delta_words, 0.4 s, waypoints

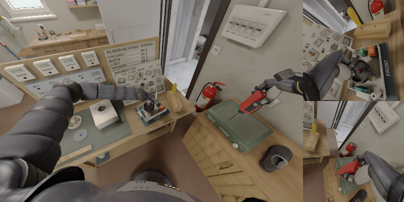R 454 329 281, 0 100 0, 28 0 96, 35, tips 27 22 124, 20 73 126, 3 71 125, -13 63 121, -28 67 109. L -19 609 482, -6 100 1, -45 -2 -89, 0, tips 14 -38 125, 17 -48 124, 7 -43 69, -10 -41 62, -21 -40 56. Base. Head 8 50. Camera 717, 0 77 64, 100 0 0

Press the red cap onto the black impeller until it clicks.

R left 1 up 2 tipaway 0 close 15t498516497i500488498m500497499r500499500l500500500 L up 3 near 1 tipaway 0t502485495i502510496m500500502r500501502l500501502 B500500500
